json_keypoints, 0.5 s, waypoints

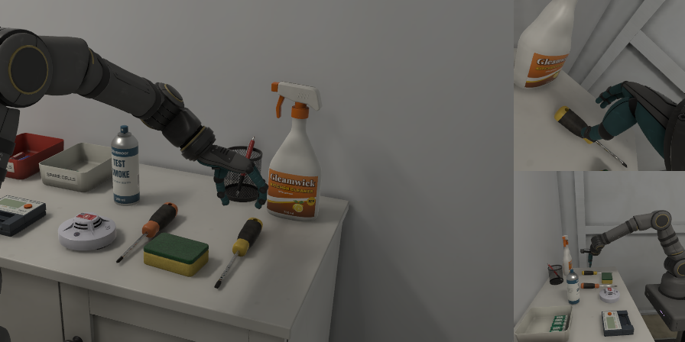R 520 -198 89, 16 -16 -97, 3 -98 17, 50, tips 13 8 105, 18 71 105, 4 71 106. Camera -359 -497 517, 89 28 -37, 32 -95 5
{"arm": {"points": [500.2, -178.2, 205.7, 518.4, -163.1, 83.0, 520.8, -232.3, 94.9], "thumb": [12.7, 8.1, 104.7], "index": [18.2, 71.0, 105.2], "middle": [3.8, 70.9, 105.6]}}

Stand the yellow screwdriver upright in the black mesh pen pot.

{"arm": {"points": [499.6, -181.1, 196.1, 518.7, -164.6, 73.6, 520.2, -234.5, 84.8], "thumb": [12.8, 7.6, 104.6], "middle": [3.8, 71.0, 105.6]}}
